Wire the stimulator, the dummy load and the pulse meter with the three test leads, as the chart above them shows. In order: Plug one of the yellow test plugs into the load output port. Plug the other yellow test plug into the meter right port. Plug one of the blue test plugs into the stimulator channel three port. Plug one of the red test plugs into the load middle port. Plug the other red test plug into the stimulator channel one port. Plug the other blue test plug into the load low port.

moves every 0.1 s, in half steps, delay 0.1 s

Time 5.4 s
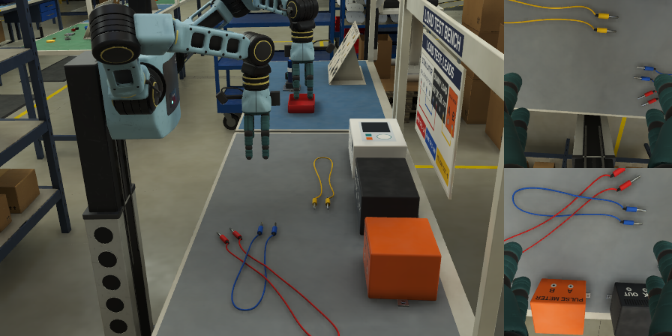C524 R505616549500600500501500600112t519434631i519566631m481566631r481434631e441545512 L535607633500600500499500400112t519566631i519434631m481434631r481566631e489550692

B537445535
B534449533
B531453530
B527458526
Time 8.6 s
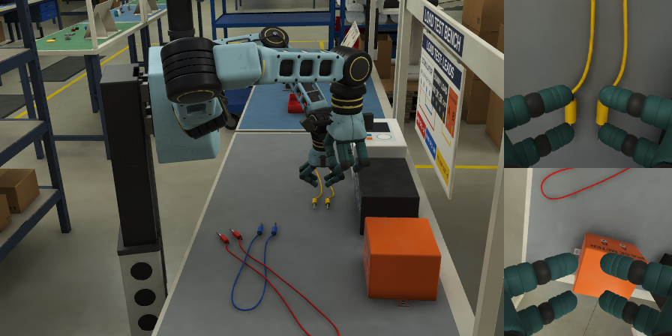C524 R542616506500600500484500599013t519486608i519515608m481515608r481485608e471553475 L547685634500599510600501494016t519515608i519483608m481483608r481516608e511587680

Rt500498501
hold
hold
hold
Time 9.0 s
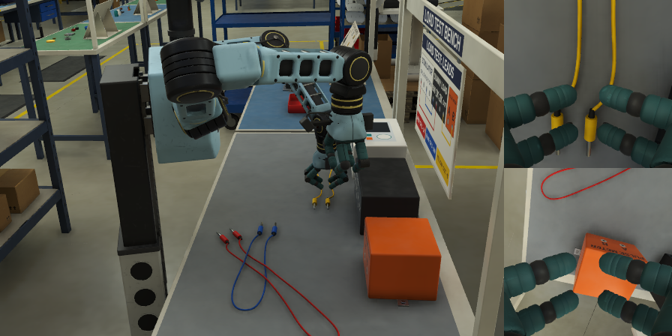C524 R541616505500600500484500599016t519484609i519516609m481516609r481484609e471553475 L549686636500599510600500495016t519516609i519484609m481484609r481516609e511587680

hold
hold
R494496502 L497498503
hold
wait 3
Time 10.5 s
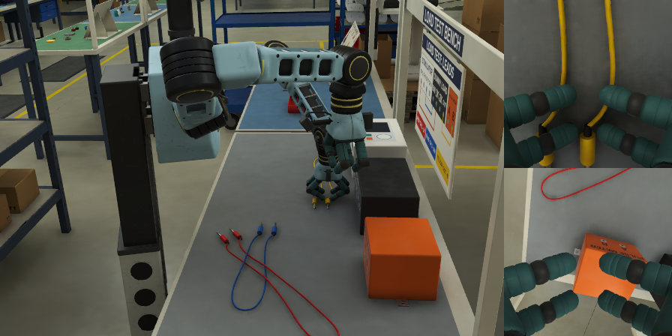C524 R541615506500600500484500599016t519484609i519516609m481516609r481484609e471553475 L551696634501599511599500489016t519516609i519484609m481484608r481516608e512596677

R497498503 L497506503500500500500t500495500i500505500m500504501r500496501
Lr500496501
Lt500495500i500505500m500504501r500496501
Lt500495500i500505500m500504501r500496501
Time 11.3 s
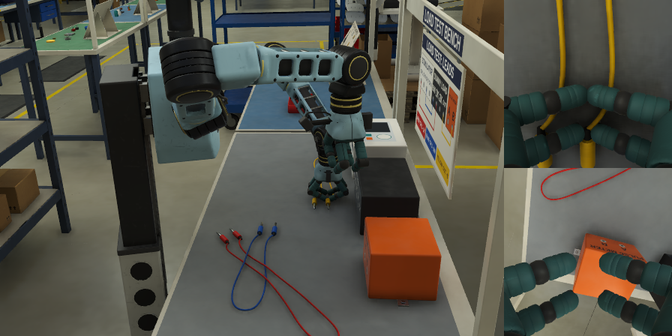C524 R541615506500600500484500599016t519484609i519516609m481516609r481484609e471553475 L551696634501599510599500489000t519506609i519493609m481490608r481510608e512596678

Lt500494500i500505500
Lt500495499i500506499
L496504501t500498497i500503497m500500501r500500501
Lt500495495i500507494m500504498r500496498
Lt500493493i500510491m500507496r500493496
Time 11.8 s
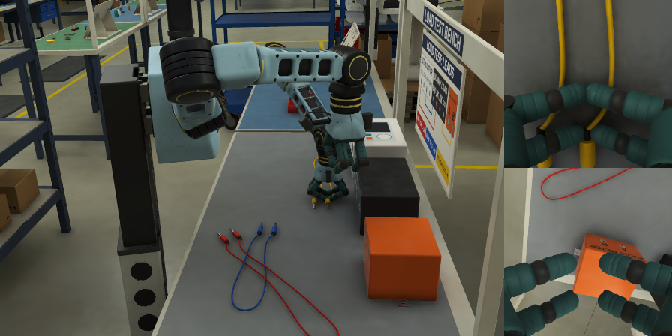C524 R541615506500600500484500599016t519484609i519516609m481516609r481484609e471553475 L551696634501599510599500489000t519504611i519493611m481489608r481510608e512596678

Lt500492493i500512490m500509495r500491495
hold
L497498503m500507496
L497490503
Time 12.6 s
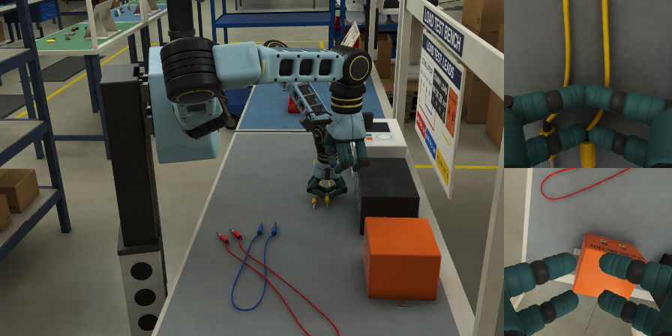C524 R541615506500600500484500599016t519484609i519516609m481516609r481484609e471553475 L549693634501600510599500489000t519504610i519494610m481491607r481508607e511595679

L459442483493500501500
L462448483493500501500
L471462488
hold
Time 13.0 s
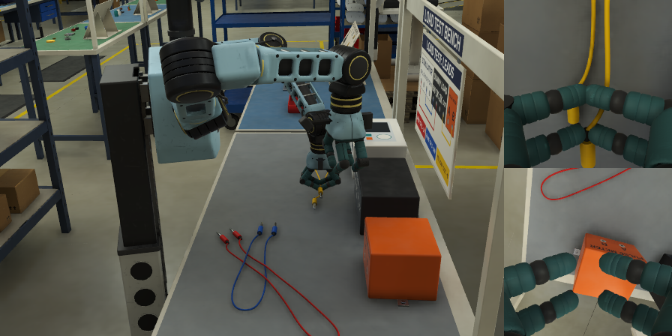C524 R541615506500600500484500599016t519484609i519516609m481516609r481484609e471553475 L544684631502600506599499489000t519504610i519494610m481491607r481508607e510589683

hold
hold
L496498501
hold
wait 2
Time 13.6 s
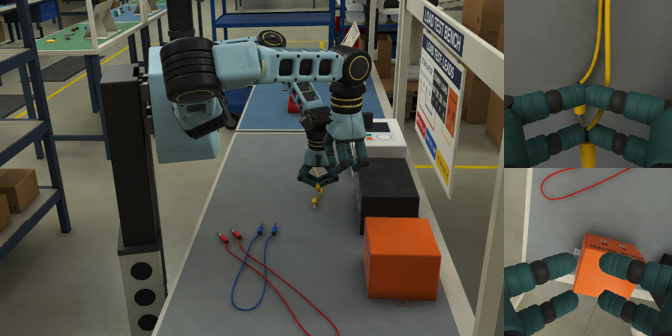C524 R541615506500600500484500599016t519484609i519516609m481516609r481484609e471553475 L542683630501600506599500489000t519504610i519494610m481491607r481508607e509588684

L495496491500484500500
L492494478500466500500
L486488456500438500500
L481484437500414500500e520498459
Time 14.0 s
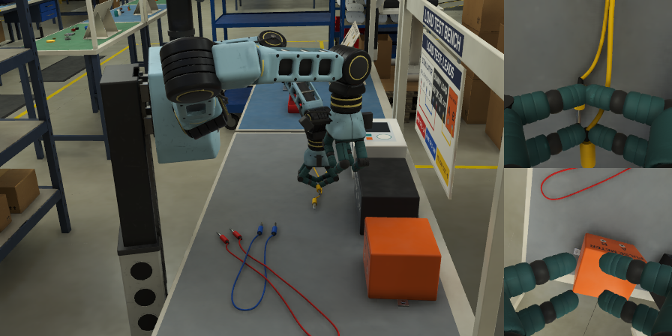C524 R541615506500600500484500599016t519484609i519516609m481516609r481484609e471553475 L542682628500600506600500499000t519504610i519494610m481491607r481508607e509588683

L478484422500396500500
L477486412500386500500
L479494408500382500500
L480502406498380501500
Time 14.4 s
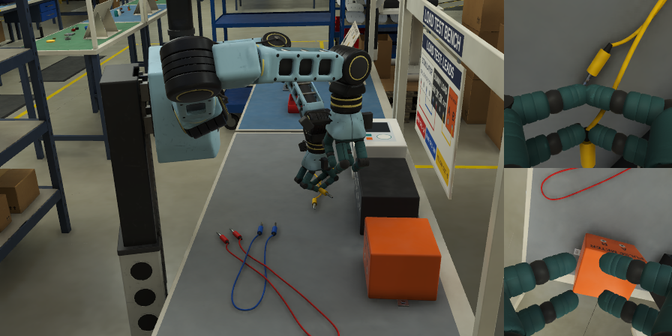C524 R541615506500600500484500599016t519484609i519516609m481516609r481484609e471553475 L539680616497600506586500550000t519504610i519494610m481490607r481508607e513588676

L482514408498380501500
L483522412498386501500
L487524427498404501500
L490520445500428500500e508518454
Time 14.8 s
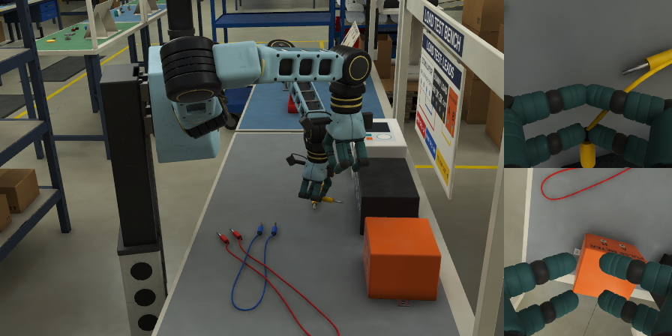C524 R541615506500600500484500599016t519484609i519516609m481516609r481484609e471553475 L537682602494600503540500592000t519504610i519494610m481490607r481508607e516592666

L494512465499456498500
L494506484499476498500
L496502495
hold
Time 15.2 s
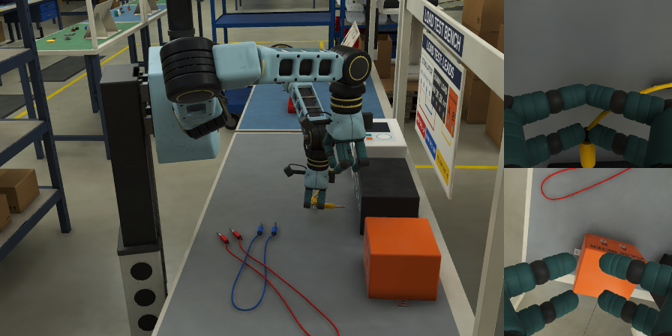C524 R541615506500600500484500599016t519484609i519516609m481516609r481484609e471553475 L536684596493600501516500599000t519504610i519494610m481491607r481508607e517594660

hold
hold
L508504494
L517510483
L526514475
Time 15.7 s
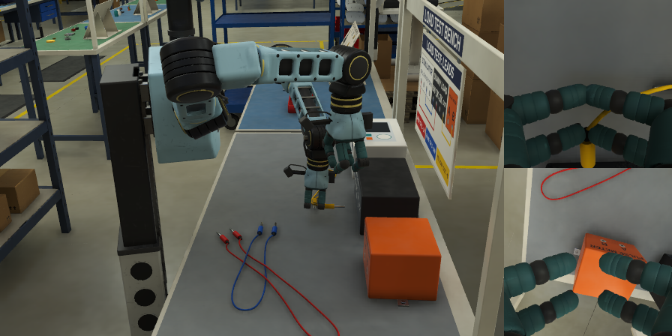C524 R541615506500600500484500599016t519484609i519516609m481516609r481484609e471553475 L537685596493600501515500599000t519504610i519494610m481491607r481508607e517595659

L528516471
L530516474
L529512478
L525508486
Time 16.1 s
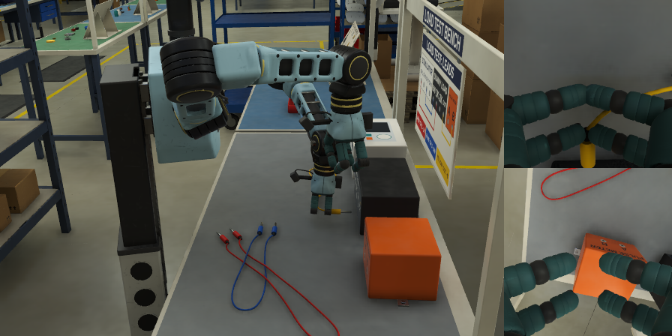C524 R541615506500600500484500599016t519484609i519516609m481516609r481484609e471553475 L541687592493600501515500599000t519504610i519494610m481491607r481508607e517598654

L523504493
L523500496
L524498498
L524498498
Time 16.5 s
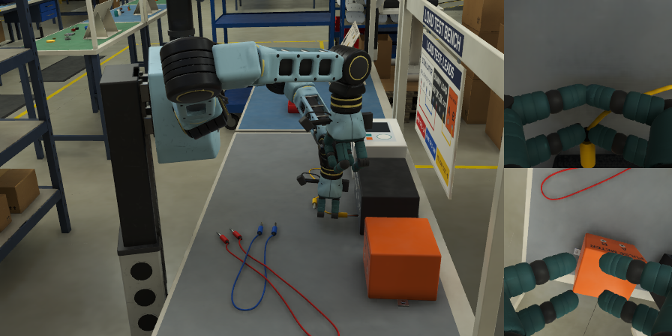C524 R541615506500600500484500599016t519484609i519516609m481516609r481484609e471553475 L545688590493600501515500599000t519504610i519494610m481491607r481508607e517600650

L527500498
L528500499
L531498500
L533498498
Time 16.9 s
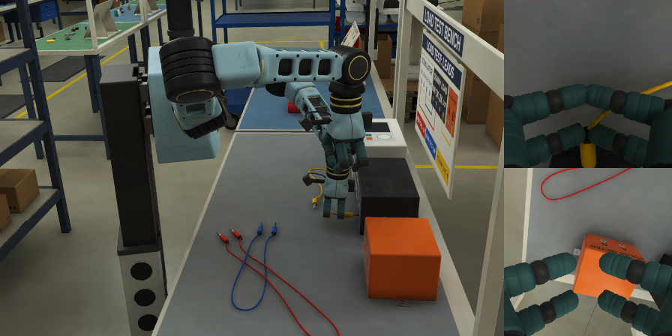C524 R541615506500600500484500599016t519484609i519516609m481516609r481484609e471553475 L549688589493600501515500599000t519504610i519494610m481491607r481508608e517601648

L533498498
L531498500
hold
hold
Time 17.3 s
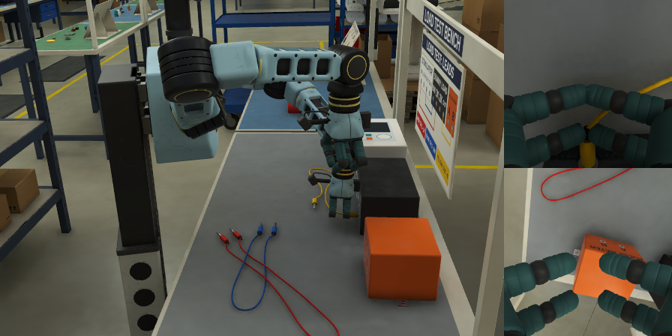C524 R541615506500600500484500599016t519484609i519516609m481516609r481484609e471553475 L553688589493600501515500599000t519504610i519494610m481491607r481508608e516602646

hold
hold
hold
L500500503
L491500502
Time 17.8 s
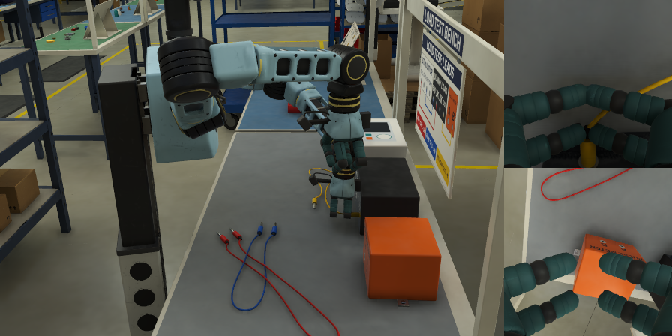C524 R540615506500600500484500599016t519484609i519516609m481516609r481484609e471553475 L553688589494600501515500599000t519504610i519494610m481491608r481508608e516602646

L488500502500500500500
hold
hold
hold
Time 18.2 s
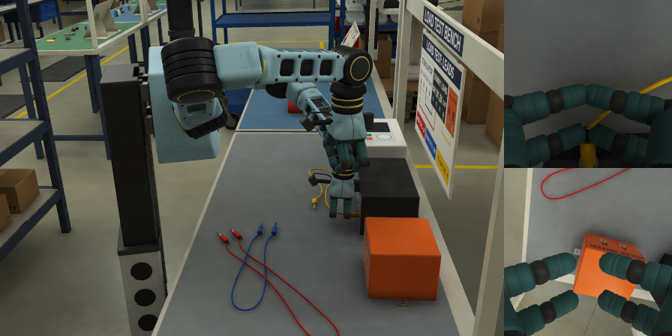C524 R542616506500600500484500599016t519484609i519516609m481516609r481484609e471553475 L552688589494600501515500599000t519504610i519494610m481491607r481508608e517601647

hold
hold
hold
Lt500497496i500507494m500504497r500496497
Lt500506499i500498498m500498500r500503500
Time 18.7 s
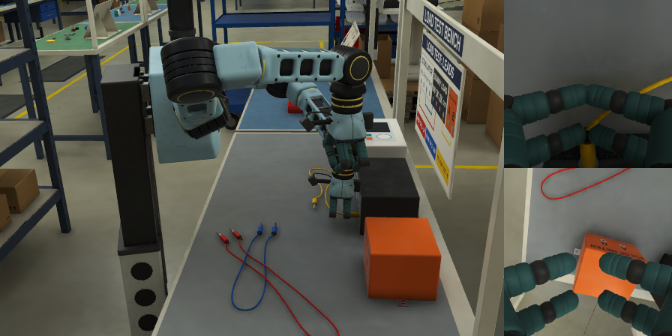C524 R541615506500600500484500599016t519484609i519516609m481516609r481484609e471553475 L552688589494600501515500599000t519504610i519493610m481491607r481508608e517601647

Lt500511499i500491499m500494501r500507501
Lt500510500i500491500m500493502r500508502
Lr500507502
Lr500506501
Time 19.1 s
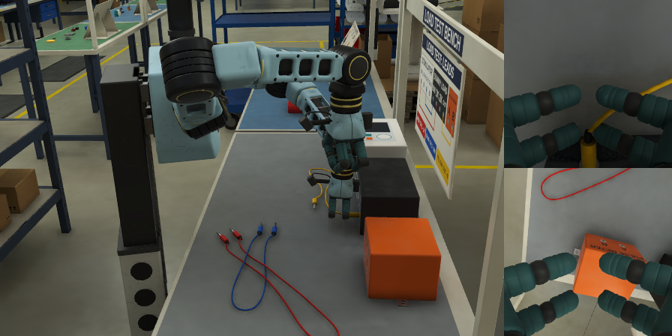C524 R541615506500600500484500599016t519484609i519516609m481516609r481484609e471553475 L551688589494600501515500599012t519514609i519486609m481485609r481514608e517601647

Lm500499500r500503501
L498496501i500499500r500499500
L496486501
L494476502
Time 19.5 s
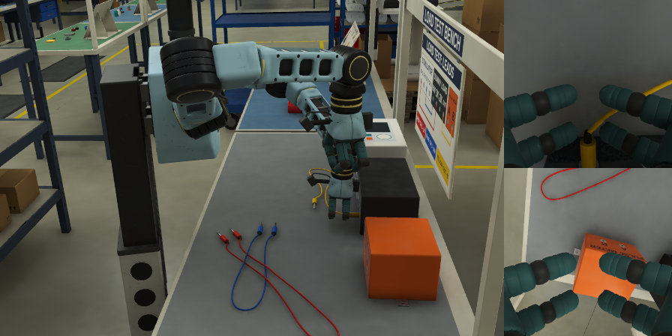C524 R541615506500600500484500599016t519484609i519516609m481516609r481484609e471553475 L552688589494600501515500599015t519516609i519484609m481484609r481517609e517601647

Re510538478 L493478504
Re519578460
Re527610451
Re535620457
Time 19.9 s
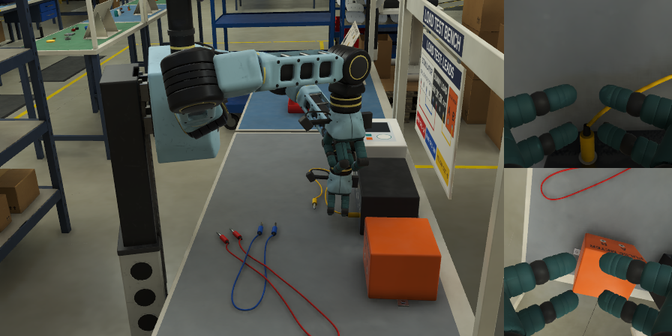C524 R541615506500600501484500599016t519484609i519516609m481516609r481484609e472562471 L551685589494600501515500599016t519516609i519484609m481484609r481516609e517599649

Re539614469
Re537600479
Re534582487
Re528564492
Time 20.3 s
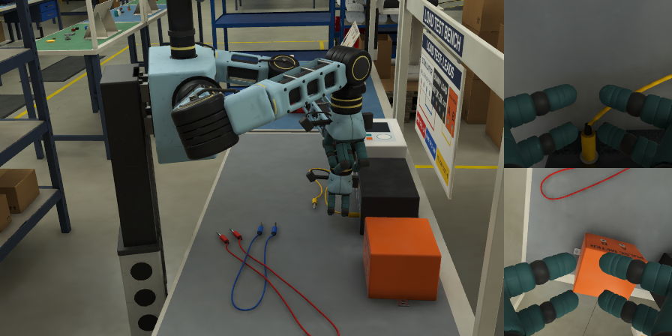C524 R541615505500600501484499599016t519484609i519516609m481516609r481484609e477577466 L551685589494600501515500599016t519516609i519484609m481484609r481516609e517599649

Re523548496
hold
Re516528500 Le499502496
L498498501
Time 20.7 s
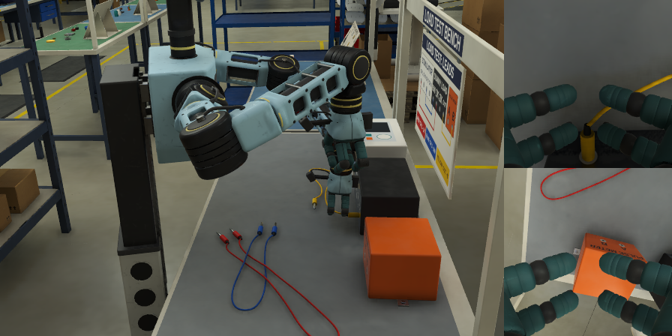C524 R541615505500600500484500599016t519484609i519516609m481516609r481484609e479582466 L551685589494600501515500599016t519516609i519484609m481484609r481516609e517599649

Re511522501 Le499502496
hold
R497502508500494500500 L491490502
R497510521500476500500 L480470504
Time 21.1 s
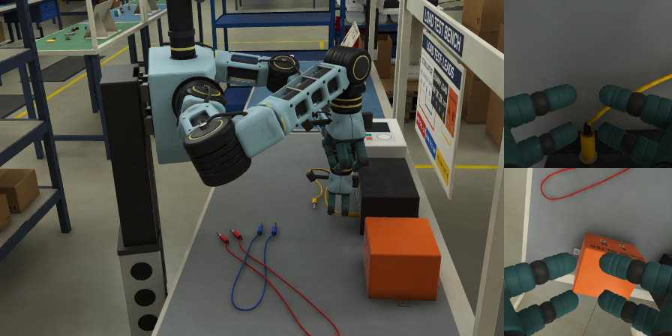C524 R541615506500600500484500599016t519484609i519516609m481516609r481484609e480585466 L551685589494600501515500599016t519516609i519484609m481484609r481516609e517599649

R498524541498452501500 L471458512500506500500
R500540568498422501500 L468460533500520500500
R501554591498398501500e556510513 L468470558500542500500
R503562605498382501500 L466478595500570500500
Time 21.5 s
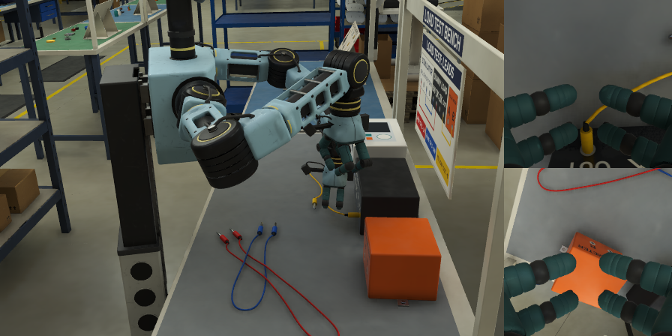C524 R541621514499600499452500588016t519484609i519516609m481516609r481484609e486587467 L547679593495600501523500597016t519516609i519484609m481484609r481516609e517594655

R505564614498374501500 L462480625500592500500
R508566620498370501500 L459478643499610498500
R507566623498368501500e597524546 L455476651500618500500
R510568626498368501500e598504553 L458474654500622500500
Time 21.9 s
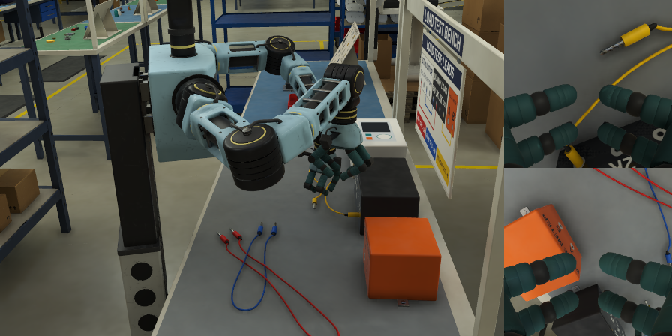C524 R543631531499600497407500537016t519484609i519516609m481516609r481484609e500592472 L542676612497600503569500572016t519516609i519484609m481484609r481516609e514588674

R510566628499368498500 L458474651500622500500
R511566630499370498500 L460474650500624500500
R511566636499370498500 L460476647498624501500
R509568640499370498500 L461476646500624503500e401476606
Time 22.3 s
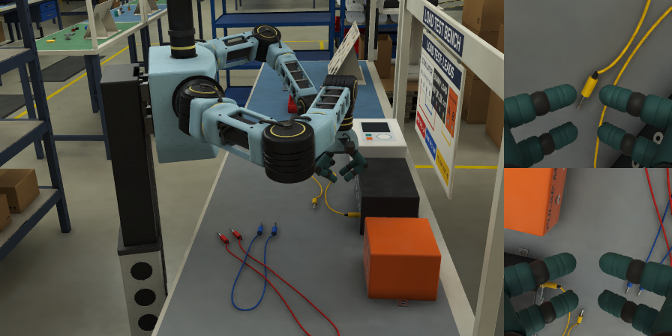C524 R545641548500600496403499477016t519484609i519516609m481516609r481484609e511592480 L537673633500600503597499524016t519516609i519484609m481484609r481516609e505584689

R507568644499368496500 L460476642500624503500
R506568645500368494500 L462476637501624502500e380502594
R501568646502368496500 L461476633500624500500e374514584
R500568648502368496500 L458476630501624502500e369528572
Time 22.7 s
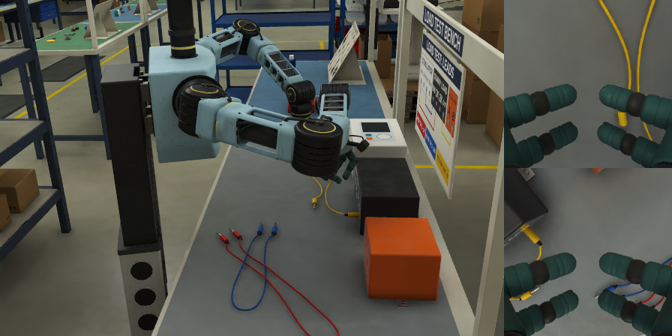C524 R547651570503600496441499419016t519484609i519516609m481516609r481484609e525597496 L531669654501600502591499459016t519516609i519484609m481484609r481516609e489581705

R495570649502370496500 L456476630501624502500
R493568648503370495500 L456476627501624502500
R490568648503370495500 L453474624500624503500
R487568645505368496500 L449474622501622504500
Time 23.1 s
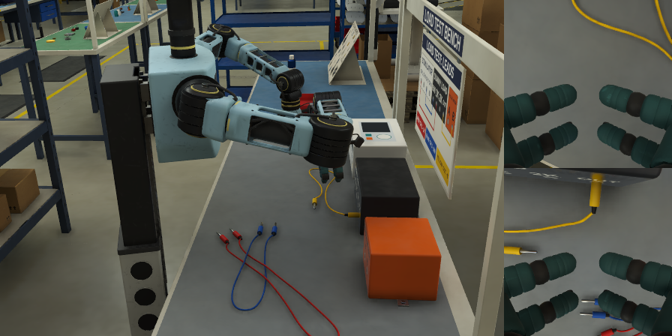C524 R547662594506600499507499400016t519484609i519516609m481516609r481484609e533602516 L525665674502600500547499412016t519516609i519484609m481484609r481516609e468585716

R484570645505368496500 L447474619503622503500
R482570642507368496500 L445476618503618503500
R481572637507370496500 L447478608503610503500
R478576629507372496500 L455482589503590503500
